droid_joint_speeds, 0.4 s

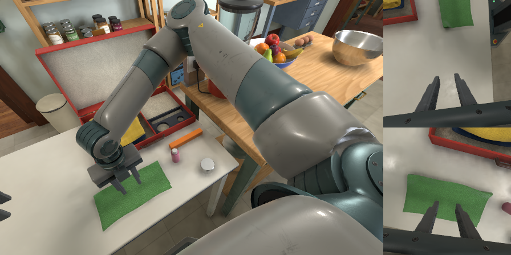R joints 98 11 -117 121 84 -64 104, 425 3 54, 0 -1 -100, 10 -99 0, 44. L joints 110 55 -116 123 96 -77 -25, 494 289 157, -3 0 -100, -100 -1 3, 39. Torso joints 702. Base. Camera 121 -41 624, 54 -36 -76, -55 -83 0

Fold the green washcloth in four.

[-0.12, -0.02, -0.05, -0.07, -0.11, 0.01, 0.14, 0.66, 0.00, 0.00, 0.00, 0.00, 0.00, 0.00, 0.00, 0.70, 0.000, 0.000, 0.000, 0.000]
